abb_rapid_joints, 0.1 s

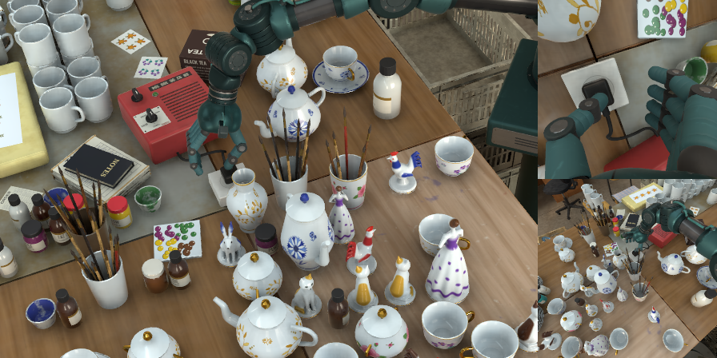R joints -34 65 44 -25 52 26, 655 559 841, 8 38 -92, 85 46 26, 48, tips 0 -34 144, 35 31 146, 12 32 146, -12 32 147, -35 32 146. Camera -103 1698 2201, 33 -60 -72, -91 -41 -8
MoveAbsJ [-34.4,64.6,44.3,-25.4,51.6,26.2], vmax, fine, tool0;
g_MoveTo 47.5;
Set_thumb [0.0,-33.8,144.2];
Set_index [34.5,31.2,146.2];
Set_middle [11.5,31.8,146.3];
Set_ring [-11.5,32.1,146.6];
Set_little [-34.5,31.8,146.4];

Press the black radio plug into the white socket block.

MoveAbsJ [-34.5,64.9,44.8,-24.9,50.8,25.7], vmax, fine, tool0;
g_MoveTo 47.3;
Set_thumb [0.0,-33.7,144.3];
Set_index [34.5,31.1,146.3];
Set_middle [11.5,32.4,146.2];
Set_ring [-11.5,32.4,146.6];
Set_little [-34.5,31.4,146.3];
